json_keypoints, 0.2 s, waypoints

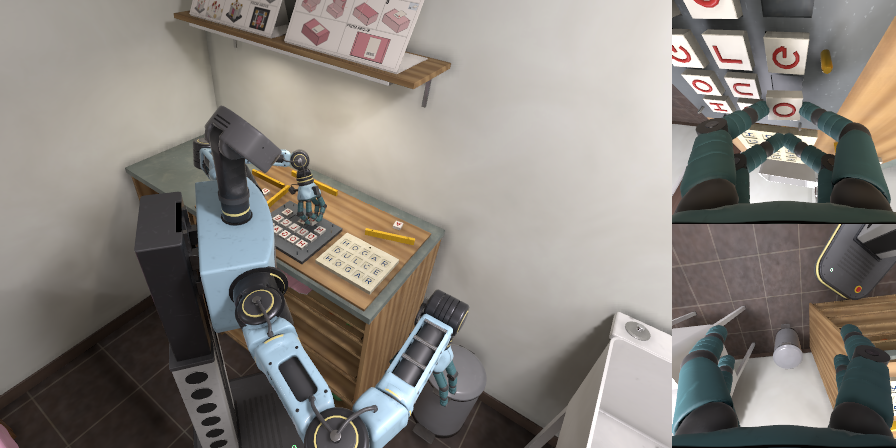R 392 -343 163, 0 0 -100, -50 86 0, 112, tips 19 -66 131, 19 66 131, -19 66 131, -19 -66 131. L 331 353 70, 15 -44 -89, 82 55 -13, 27, tips 18 22 130, 19 -21 130, -19 -5 126, -19 5 126. Base. Camera 35 -714 967, 26 73 -64, 95 -29 5
{"right": {"points": [392.6, -342.9, 283.2, 425.3, -399.7, 163.0, 359.1, -285.8, 163.4], "thumb": [18.6, -66.0, 131.1], "index": [18.6, 65.9, 131.1], "middle": [-18.6, 66.0, 131.1], "ring": [-18.6, -65.9, 131.1]}, "left": {"points": [312.7, 405.6, 176.6, 349.9, 366.3, 66.9, 311.3, 340.3, 73.2], "thumb": [18.4, 21.7, 129.8], "index": [18.6, -21.5, 130.4], "middle": [-18.6, -5.0, 125.8], "ring": [-18.6, 4.9, 125.7]}, "base": [0.0, 0.0, 0.000]}

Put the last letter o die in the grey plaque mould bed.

{"right": {"points": [392.6, -342.8, 283.2, 425.2, -399.7, 163.1, 359.0, -285.9, 163.4], "thumb": [18.6, -65.8, 131.2], "index": [18.6, 65.7, 131.2], "middle": [-18.6, 65.7, 131.2], "ring": [-18.6, -65.7, 131.2]}, "left": {"points": [310.8, 403.5, 167.0, 341.6, 362.1, 57.5, 315.2, 343.9, 61.7], "thumb": [18.4, -5.9, 118.0], "index": [18.6, 19.5, 106.4], "middle": [-18.6, 18.8, 109.3], "ring": [-18.6, -18.8, 109.3]}, "base": [-0.1, 0.0, 0.000]}
